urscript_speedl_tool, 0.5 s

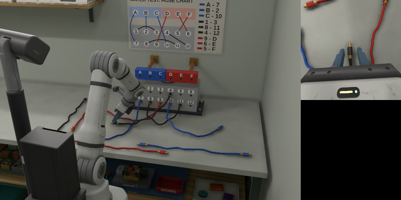R -188 854 1544, -49 85 19, 36 0 93, 36. Base. Camera 1739, 0 44 90, 100 1 0

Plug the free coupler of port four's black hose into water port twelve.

speedl(in_tool([-0.018, -0.004, 0.038, -0.04, -0.14, 0.07]), a=5)
rq_move(182)
set_base([0.000, 0.000, 0.000])
